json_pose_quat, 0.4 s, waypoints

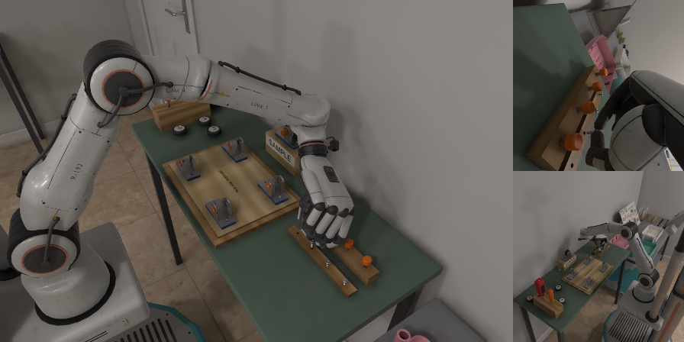R 549 -226 32, -49 -10 -87, 5 -99 8, 0, tips 24 51 155, 26 76 157, 9 61 94, -14 58 84, -30 58 75. Base. Camera 185 -621 665, 39 68 -62, 85 -52 -3
{"arm": {"position": [0.549, -0.226, 0.032], "rotation": [0.048, 0.966, 0.015, -0.252], "gripper": 0.000, "thumb": [0.024, 0.051, 0.155], "index": [0.026, 0.076, 0.157], "middle": [0.009, 0.061, 0.094], "ring": [-0.014, 0.058, 0.084], "little": [-0.030, 0.058, 0.075]}, "base": [0.000, 0.000, 0.000]}

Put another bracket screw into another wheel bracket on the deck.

{"arm": {"position": [0.549, -0.225, 0.037], "rotation": [0.048, 0.966, 0.016, -0.253], "thumb": [0.025, 0.058, 0.152], "index": [0.027, 0.070, 0.154], "middle": [0.009, 0.064, 0.089], "ring": [-0.014, 0.060, 0.080], "little": [-0.030, 0.059, 0.072]}}
